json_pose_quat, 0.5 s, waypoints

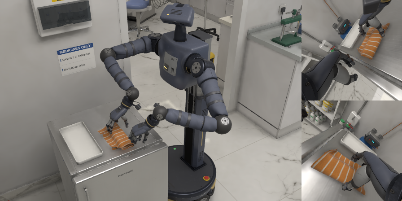R 515 42 65, 3 0 -100, 100 -7 3, 88, tips 15 -5 124, 24 99 125, 7 98 125, -10 40 66, -21 39 59. L 495 242 104, 2 -2 -100, -81 58 -3, 30, tips 15 -25 124, 23 -69 126, 7 -69 125, -10 -40 66, -21 -39 59. Base. Camera 1098 1313 1174, -45 -70 -55, -83 55 -3
{"right": {"position": [0.515, 0.042, 0.065], "rotation": [0.012, 0.730, 0.683, 0.011], "gripper": 0.088, "thumb": [0.015, -0.005, 0.124], "index": [0.024, 0.099, 0.125], "middle": [0.007, 0.098, 0.125], "ring": [-0.010, 0.040, 0.066], "little": [-0.021, 0.039, 0.059]}, "left": {"position": [0.495, 0.242, 0.104], "rotation": [0.006, -0.458, 0.889, -0.014], "gripper": 0.030, "thumb": [0.015, -0.025, 0.124], "index": [0.023, -0.069, 0.126], "middle": [0.007, -0.069, 0.125], "ring": [-0.010, -0.040, 0.066], "little": [-0.021, -0.039, 0.059]}, "base": [0.000, 0.000, 0.000]}

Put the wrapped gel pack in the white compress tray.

{"right": {"position": [0.514, 0.042, 0.038], "gripper": 0.089, "thumb": [0.015, -0.005, 0.125]}, "left": {"position": [0.496, 0.241, 0.104], "thumb": [0.015, -0.024, 0.124], "index": [0.023, -0.070, 0.126], "little": [-0.021, -0.039, 0.060]}, "base": [0.000, 0.000, -0.001]}
